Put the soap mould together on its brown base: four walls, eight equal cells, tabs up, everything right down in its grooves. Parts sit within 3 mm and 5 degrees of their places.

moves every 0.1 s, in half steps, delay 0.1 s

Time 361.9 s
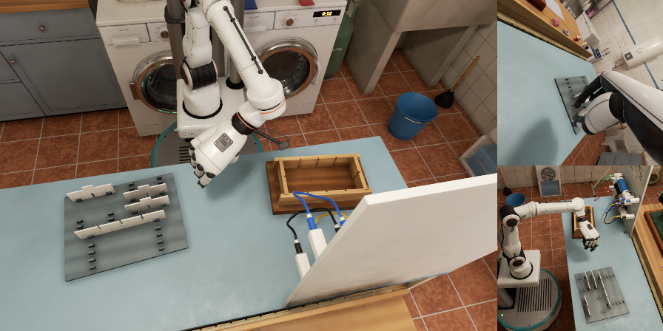C557 R477699368465593514438488422003t519547676i530586678m508557590r486553583l470554577e472621479

R423500473509468518500
R421502472509468518500
R423504473507470520500
R425506473505470520500
R427506473505468520500
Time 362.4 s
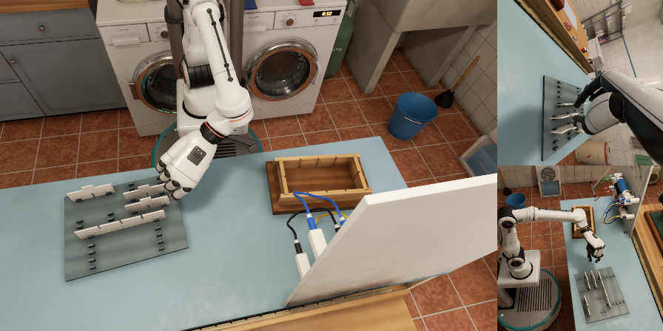C557 R457699361448584512462490408003t519547676i530586678m508557590r486553583l470554577e469620482

R427504473505468520500
R429506473503466520500
R431508475501466518500
R431508475501468518500
R433510475501468518500
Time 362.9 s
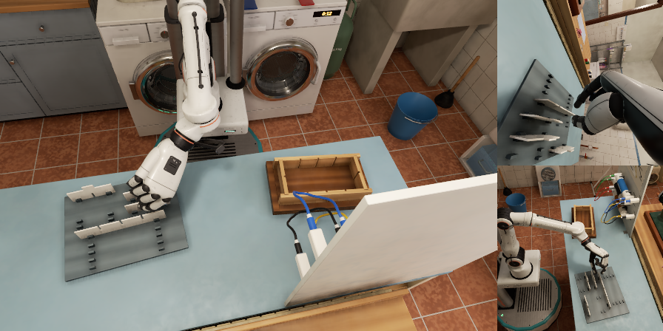C557 R436700352432573499493492401003t519547676i530586678m508557590r486553583l470554577e466620485

R435510473499466518500
R439512475497466518500
R443516479497468518500
R455516484497474514500
R468516489500480508500
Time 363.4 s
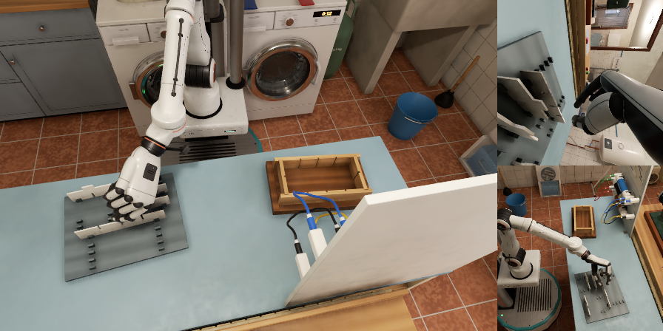C557 R417703344423560476526496404003t519547676i530586678m508557590r486553583l470554577e465620485

R484514493500488504500
R492512498498494502500
hold
hold
R500498502500500500500
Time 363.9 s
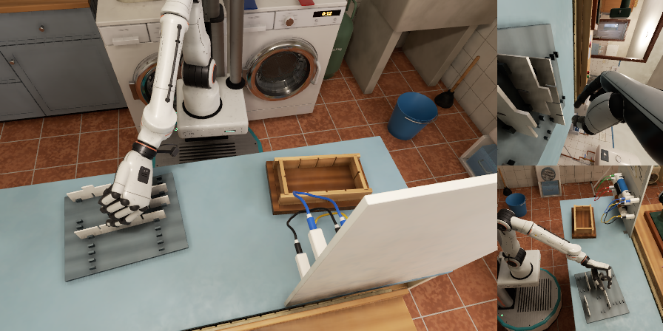C557 R414706342424557470534496406003t519547676i530586678m508557590r486553583l470554577e464620483

hold
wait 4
R502498500
hold
hold
hold
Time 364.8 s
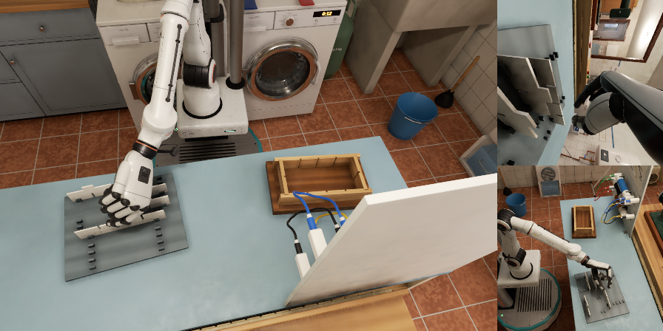C557 R414706342424557470534496406003t519547676i530586678m508557590r486553583l470554577e464620483

R498510502
R498520502502500500500
R498530502
R500534502502500500500
R500536502
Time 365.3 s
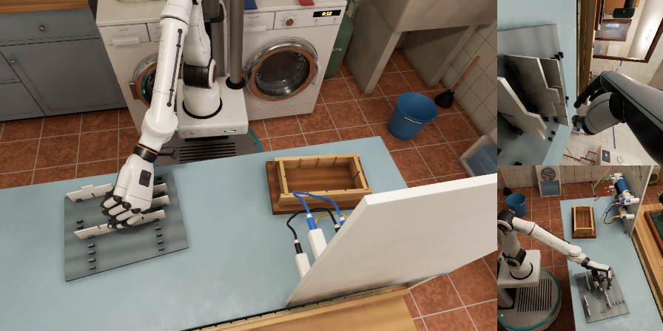C557 R414711342424558471534497406003t519547676i530586678m508557590r486553583l470554577e464620481

R500530502
R500524502
R500522502
R500516500
R500512500
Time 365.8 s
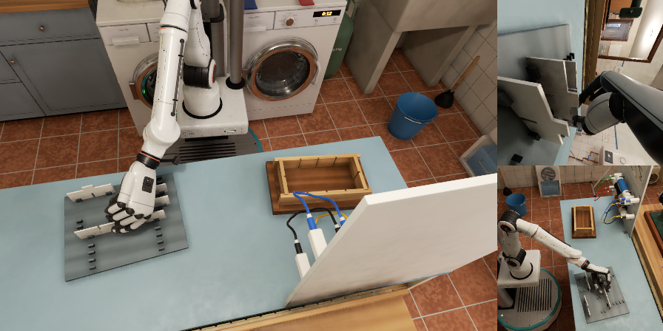C557 R414719342424558471534498406003t519547676i530586678m508557590r486553583l470554577e463621477

R500506502
hold
hold
hold
Rt502502500i495501500m501505515r500504511l500502508
Rt502504500i493498500
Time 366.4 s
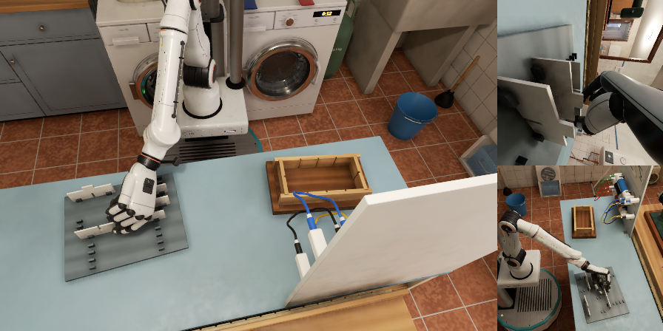C557 R414720342424558471534498406003t519547676i530586678m508557590r486553583l470554577e463621476

hold
Rt501504500i498496500
Rt500503500i499496500l501500500
Rt500503500i500496500
Rt500503500i500495500
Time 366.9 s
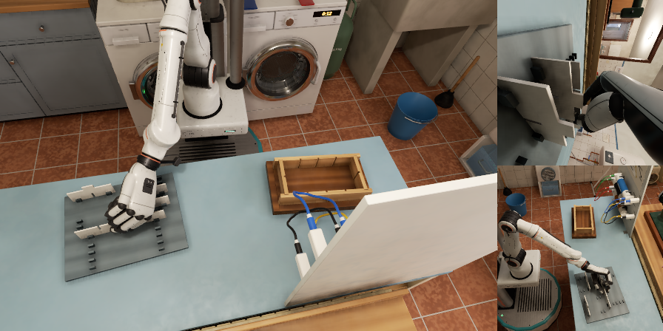C557 R414720342424558471534498406000t521552676i523582678m509562605r486557594l470556585e463621476

Rt500503500i501495500
Rt500503500i501495500
Rt500499500i500499500
Rt501506498i501493497m500500499r500500498l500500498
Rt501513496i502487495m500500495r500500496l500500496
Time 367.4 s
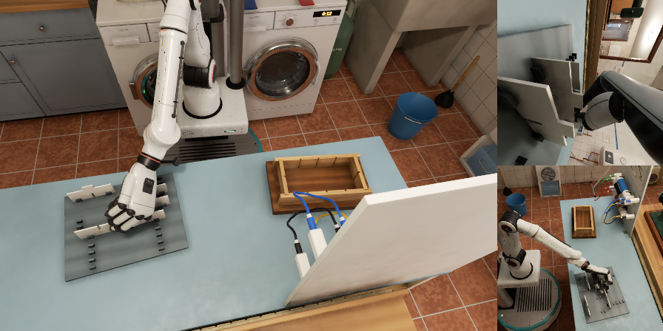C557 R414720342424558471534498406000t521555677i523578679m509562605r486557594l470556585e463621476

Rt502517494i503484494r500500496l501500496
Rm500500495r500500496l501501496
Ri503484494m500500496r500500496l501501496
Rm500500496r500500496
Rt501515495m500500496r500501496l500501497
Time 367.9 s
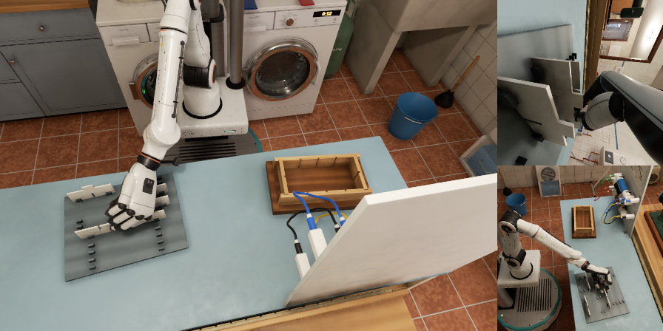C557 R414720342424558471534498406000t522557676i524576678m509562598r486557588l470557579e463621476

Rm500500496r499501496l500501497
Rm500500496r499501496l500501497
Rm500500496r499501497l500501497
hold
Rm500501498r500501498l501499503
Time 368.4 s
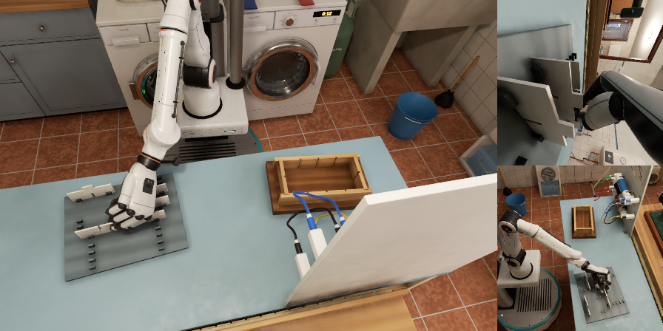C557 R414720342424558471534498406000t522557676i524576678m509562592r486558582l469558574e463621476

Rr500501499l501499503
Rm500501499
Rl501499502
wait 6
R500494502
R500486502
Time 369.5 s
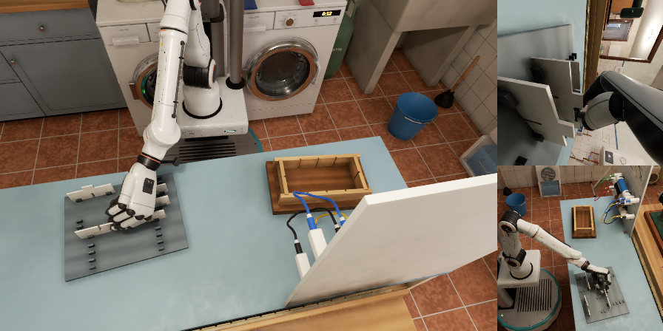C557 R414720342424558471534498406000t522557676i524576678m509564590r486559581l470557577e463621476

R500472502
R500458502
R500448502
R500444502
R500442500
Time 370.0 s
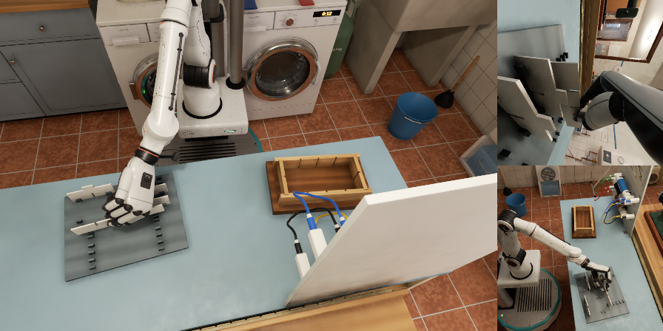C557 R414713342424558471534498406000t522557676i524576678m509564590r486559581l470557577e463620480

R504448502
R528452509500502500500
R555462517
R579468522500504500500
R591478526500506500500
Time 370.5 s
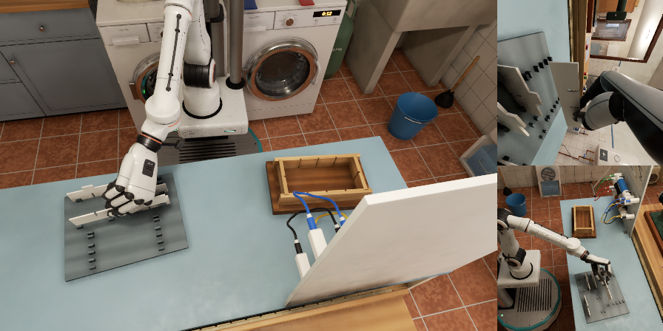C557 R418699343424558471534497406000t522557676i524576678m509564590r486559581l470557577e465619489

R601486529
R603488529500504502500
R601490529500506502500
R601492529500506500500
R603494527
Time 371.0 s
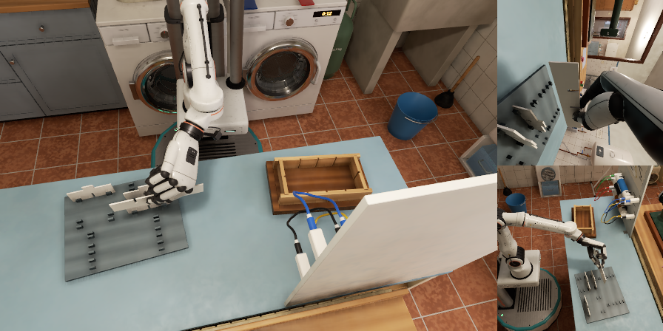C557 R446694351422556474530497405000t522557676i524576678m509564590r486559581l470557577e465619495

R603494527500504498500
R603496527500506500500
R603496527500506500500
R603498527500506500500
R601496527500506500500
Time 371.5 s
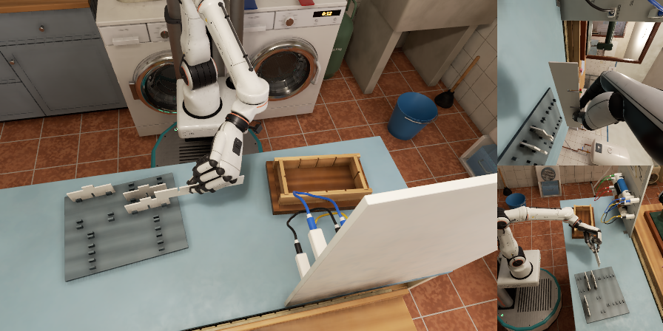C557 R472692358421556476527496404000t521557676i524576678m509564590r486559581l470557577e466619491

R603498525500506500500
R603498525500506498500
R603500527500506498500
R603500527500506500500
R603500525500506500500
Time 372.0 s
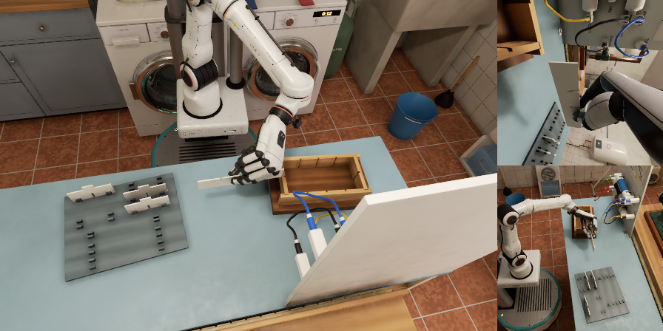C557 R503692365420556479522495403000t521557676i524576678m509564590r486559581l470557577e476621482

R601500525
R601502525500504500500
R601502525498506500500
R601504525498506498500
R601506527
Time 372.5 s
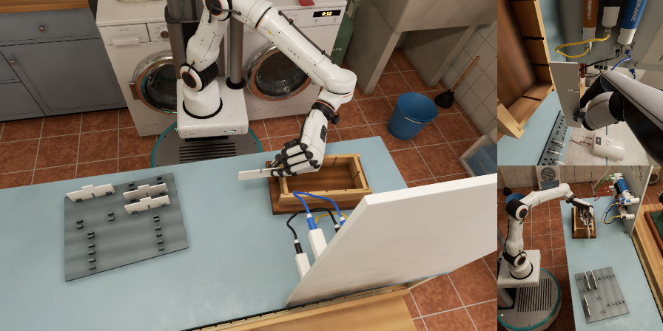C557 R532692372419556483518495402000t521557676i524576678m509564590r486559581l470557577e493626473

R599508526500504498500
R597508524498506500500
R585512522498504500500
R571516519500504498500
R546516512
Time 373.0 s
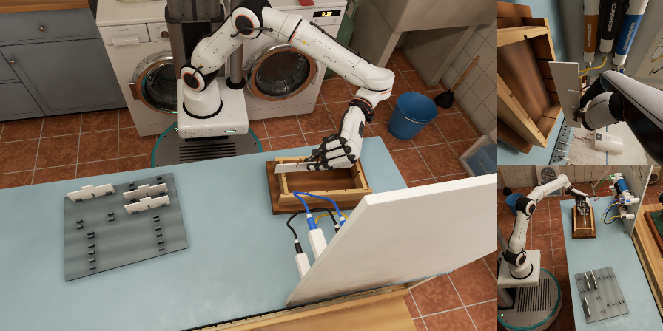C557 R559695379419557485514494401000t521557676i524576678m509564590r486559581l470557577e512637468

R522512505
R506506502498500500500
hold
hold
hold
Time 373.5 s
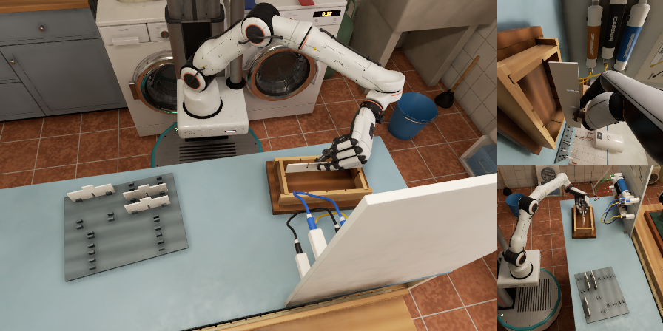C557 R566698381419557486512494401000t521557676i524576678m509564590r486559581l470557577e518641467

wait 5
R496500500498500500500
R496504502494500498500
R498508502492502498500
R498508504492502498500
R498510502494502498500
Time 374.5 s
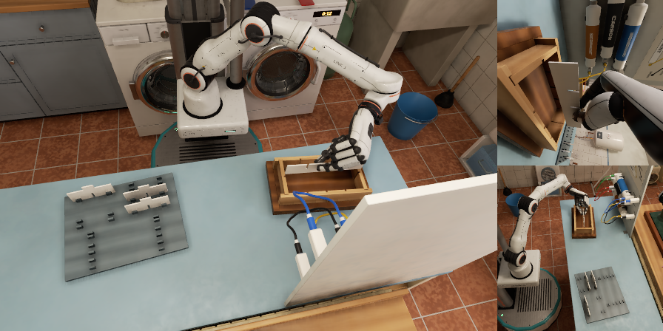C557 R566699381419557485512491401000t521557676i524576678m509564590r486559581l470557577e518641467

R496508502494502498500
R496508502494500500500
R498506502
R500506502
R498506502
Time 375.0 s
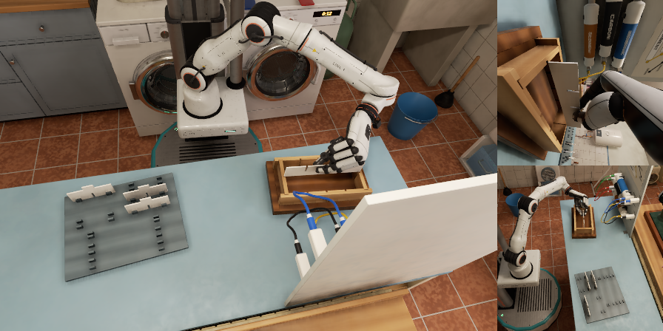C557 R565702381420557482511485402000t521557676i524576678m509564590r486559581l470557577e518641468

R498508502
R498508502
R498508500
R498508500
R498510502
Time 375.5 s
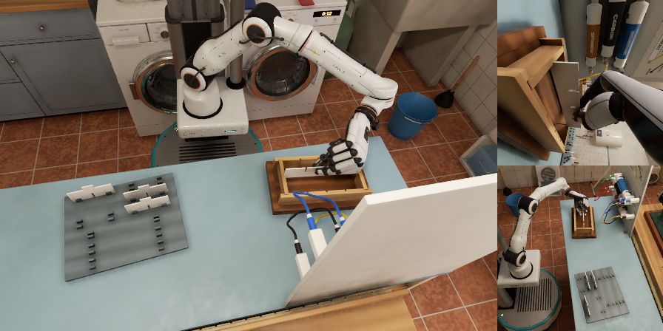C557 R565705381420557482511485402000t521557676i524576678m509564590r486559581l470557577e519642468

R498510502
R498508502
R498508502
R498508502
R498508500
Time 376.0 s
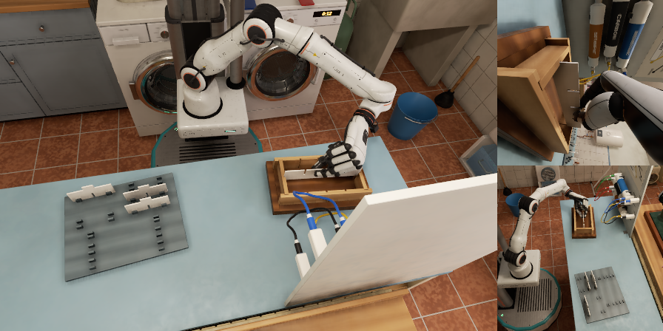C557 R565708381420557482511485402000t521557676i524576678m509564590r486559581l470557577e520642467

R498508500
R498510502
R498510502
R498510502
R498508502
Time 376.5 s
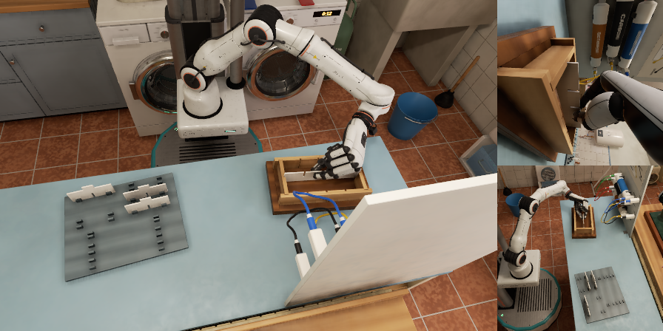C557 R565711381420557482511485402000t521557676i524576678m509564590r486559581l470557577e520643467

R498508502
R498508500
R498510500
R498510502
R498508502
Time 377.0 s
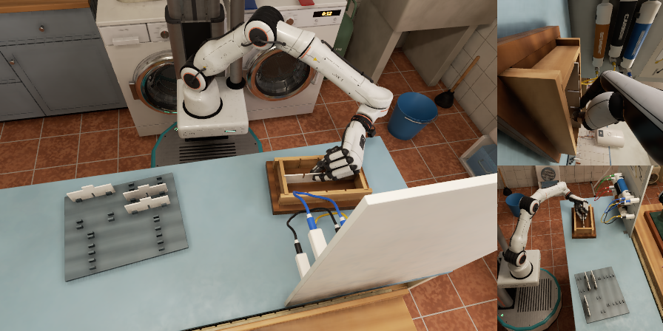C557 R565714381420557482511485402000t521557676i524576678m509564590r486559581l470557577e521644467

R498506502
hold
hold
Rt499493500i499504500m499497499r500498500l501498500
Rt500495499
Rt501495499m499497499r500498500l501498500
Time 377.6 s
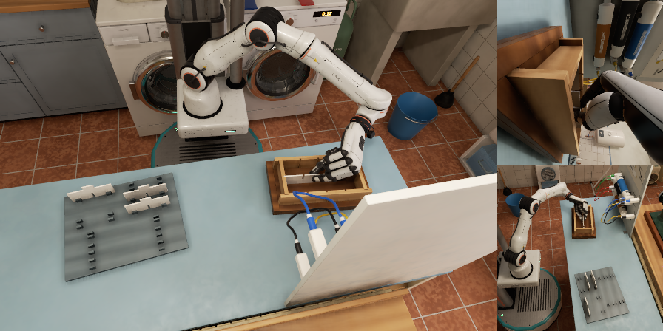C557 R565715381420557482511485402000t521556676i524577678m509563589r486559581l470556577e521644467

Rt499491501i499504500m499498500r500498501
Rt498495501i501504500m500498501
Rt499498501m500498501r500498501
Rm500498501r500498501
Rt500502500i502501500
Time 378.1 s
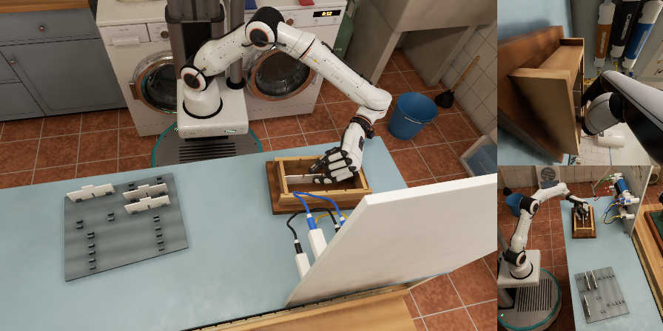C557 R565716381420557482511485402003t519547676i524583678m508559590r486555582l470554577e521644467

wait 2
Ri502501500
hold
R498496500
R498486500i502500500
R496472502
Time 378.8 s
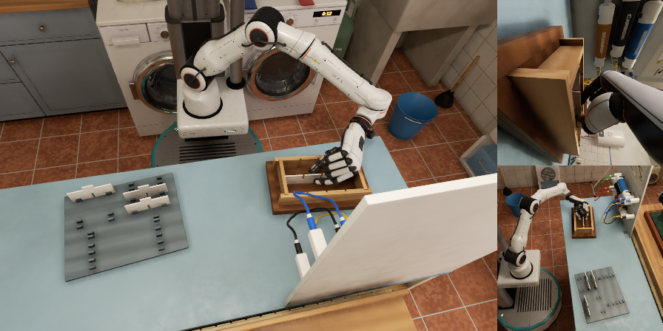C557 R565715381420557482511485402001t520549676i528584678m508558590r487554583l470554577e521644467

R490452502500500498500
R478438499502500496500
R448442496504498492500
R420456490505496488500
R403466486507496486500
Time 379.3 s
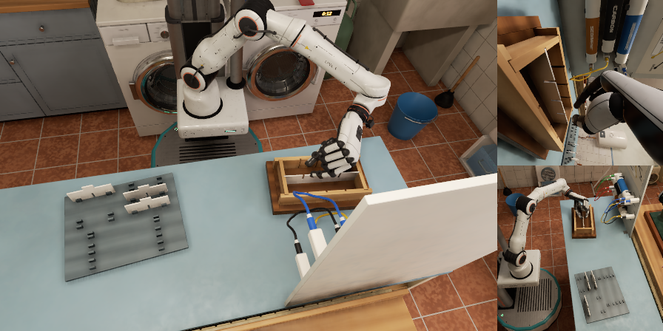C557 R557703380422561482512486402001t520549676i530584678m508558590r487554583l470554577e513637469

R397472481507494484500
R395478477507494484500
R393482475507494486500
R395486473505494486500
R393486471505496486500
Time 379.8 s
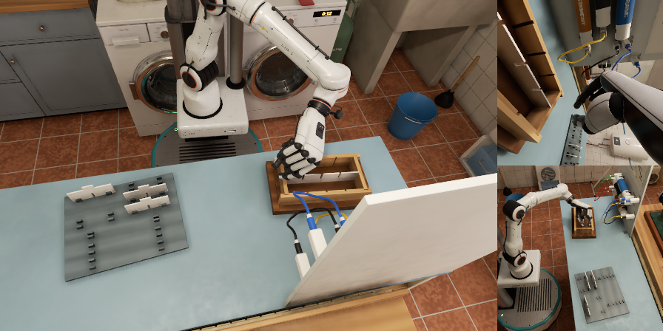C557 R530698374432572483516491402001t520549676i530584678m508558590r487554583l470554577e487623477

R395488471505496488500
R393490471505494488500
R393492473503494488500
R393492473503494488500
R393496475502494490500
